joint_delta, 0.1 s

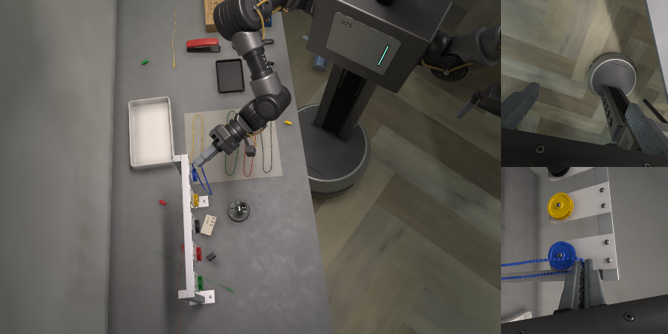R joints 122 6 -135 99 -75 -45 118, 716 -219 390, 90 -34 -26, 24 -9 97, 3. L joints 8 147 24 118 -79 64 134, 300 386 549, 0 0 -100, 0 -100 0, 110. Torso joints 774. Base. Camera 987 115 1412, -30 -18 -93, -52 85 0

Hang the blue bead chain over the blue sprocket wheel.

R494495503473517506472497 L500500500500500500499500 B500500500
